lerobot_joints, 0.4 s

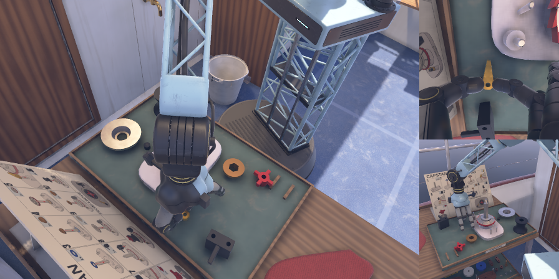R joints -14 61 34 82 141 -50 39, 699 449 47, 0 0 -100, -93 -37 0, 12, tips 0 -20 158, 30 107 171, 0 15 161, -30 101 174. Torso joints 584. Camera 820 709 699, -33 -51 -79, -88 47 7
{"j1.pos": -14.4, "j2.pos": 60.8, "j3.pos": 33.9, "j4.pos": 81.7, "j5.pos": 140.8, "j6.pos": -49.6, "j7.pos": 38.7, "grip.pos": 8, "thumb_x.pos": 0.0, "thumb_y.pos": -20.2, "thumb_z.pos": 158.4, "index_x.pos": 30.3, "index_y.pos": 107.2, "index_z.pos": 170.8, "middle_x.pos": 0.0, "middle_y.pos": 15.1, "middle_z.pos": 160.7, "ring_x.pos": -30.3, "ring_y.pos": 101.0, "ring_z.pos": 173.7, "t1.pos": 584.4}

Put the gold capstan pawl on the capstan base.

{"j1.pos": -14.1, "j2.pos": 59.2, "j3.pos": 33.6, "j4.pos": 82.9, "j5.pos": 141.3, "j6.pos": -49.3, "j7.pos": 41.1, "grip.pos": 0, "thumb_x.pos": 0.0, "thumb_y.pos": -13.5, "thumb_z.pos": 155.0, "index_x.pos": 30.3, "index_y.pos": 104.1, "index_z.pos": 172.7, "middle_x.pos": 0.0, "middle_y.pos": 5.1, "middle_z.pos": 154.7, "ring_x.pos": -30.3, "ring_y.pos": 97.0, "ring_z.pos": 175.7, "t1.pos": 584.6}
